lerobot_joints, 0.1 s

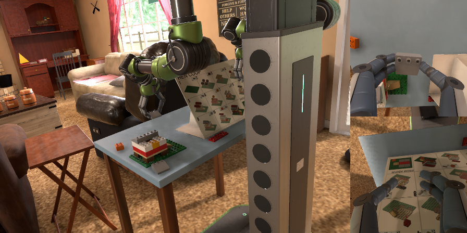R joints -5 -38 132 -40 -96 -89, 222 -279 197, -1 0 -100, 0 100 0, 42, tips 0 -30 145, 12 30 146, -12 29 147. L joints 0 -10 100 41 -90 83, 404 145 117, 8 -3 -100, -10 -99 2, 41, tips 0 28 144, 12 -30 147, -12 -30 146. Torso joints 751. Base. Camera -513 735 462, 75 -58 -33, -64 -76 -13
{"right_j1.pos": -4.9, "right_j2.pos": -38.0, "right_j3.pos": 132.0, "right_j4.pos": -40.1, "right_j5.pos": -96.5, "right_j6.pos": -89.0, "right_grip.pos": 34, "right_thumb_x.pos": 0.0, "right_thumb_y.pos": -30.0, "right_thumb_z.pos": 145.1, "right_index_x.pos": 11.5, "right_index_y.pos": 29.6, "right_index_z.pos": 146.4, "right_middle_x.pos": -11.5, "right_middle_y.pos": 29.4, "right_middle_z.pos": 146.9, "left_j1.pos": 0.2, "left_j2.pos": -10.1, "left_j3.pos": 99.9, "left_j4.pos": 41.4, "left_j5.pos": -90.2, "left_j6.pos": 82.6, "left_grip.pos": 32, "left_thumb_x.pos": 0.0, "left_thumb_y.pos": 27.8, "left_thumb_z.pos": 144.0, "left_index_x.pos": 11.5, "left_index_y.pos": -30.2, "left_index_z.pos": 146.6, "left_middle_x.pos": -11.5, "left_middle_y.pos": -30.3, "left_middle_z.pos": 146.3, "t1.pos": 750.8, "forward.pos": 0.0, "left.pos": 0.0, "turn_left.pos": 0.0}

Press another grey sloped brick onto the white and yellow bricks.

{"right_j1.pos": -4.9, "right_j2.pos": -37.9, "right_j3.pos": 132.0, "right_j4.pos": -40.2, "right_j5.pos": -96.5, "right_j6.pos": -89.0, "right_grip.pos": 34, "right_thumb_x.pos": 0.0, "right_thumb_y.pos": -29.8, "right_thumb_z.pos": 145.0, "right_index_x.pos": 11.5, "right_index_y.pos": 29.1, "right_index_z.pos": 147.1, "right_middle_x.pos": -11.5, "right_middle_y.pos": 29.3, "right_middle_z.pos": 147.0, "left_j1.pos": 2.7, "left_j2.pos": -11.6, "left_j3.pos": 102.8, "left_j4.pos": 40.9, "left_j5.pos": -90.3, "left_j6.pos": 84.7, "left_grip.pos": 21, "left_thumb_x.pos": 0.0, "left_thumb_y.pos": -2.2, "left_thumb_z.pos": 132.0, "left_index_x.pos": 11.5, "left_index_y.pos": -1.1, "left_index_z.pos": 136.7, "left_middle_x.pos": -11.5, "left_middle_y.pos": -1.4, "left_middle_z.pos": 136.3, "t1.pos": 750.8, "forward.pos": 0.0, "left.pos": 0.0, "turn_left.pos": 0.0}
